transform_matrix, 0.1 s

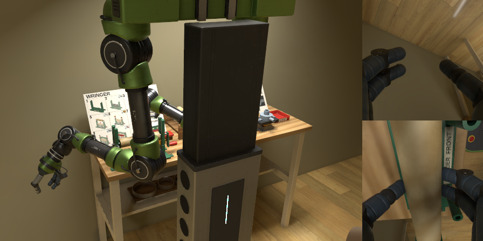R 495 37 116, 0 7 -100, -100 0 0, 37, tips 0 -27 144, 12 28 146, -12 28 146. L 332 503 75, 23 25 -94, -47 87 12, 40, tips 0 29 145, 12 -28 146, -12 -28 146. Base. Camera -869 536 840, 81 -43 -40, -46 -89 1
right matrix: 0.001 -1.000 -0.002 0.495 -0.998 -0.001 0.065 0.037 -0.065 0.002 -0.998 0.116; gripper: 0.037; thumb: 0.000 -0.027 0.144; index: 0.012 0.028 0.146; middle: -0.012 0.028 0.146
left matrix: -0.851 -0.473 0.229 0.332 -0.418 0.873 0.250 0.503 -0.318 0.117 -0.941 0.075; gripper: 0.040; thumb: 0.000 0.029 0.145; index: 0.012 -0.028 0.146; middle: -0.012 -0.028 0.146
base: 0.000 0.000 0.000

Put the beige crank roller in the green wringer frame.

right matrix: 0.001 -1.000 -0.001 0.495 -0.998 -0.001 0.064 0.037 -0.064 0.001 -0.998 0.103; gripper: 0.023; thumb: 0.000 0.001 0.133; index: 0.012 0.004 0.138; middle: -0.012 0.004 0.138
left matrix: -0.851 -0.473 0.229 0.332 -0.418 0.873 0.250 0.503 -0.319 0.117 -0.941 0.075; middle: -0.012 -0.027 0.146
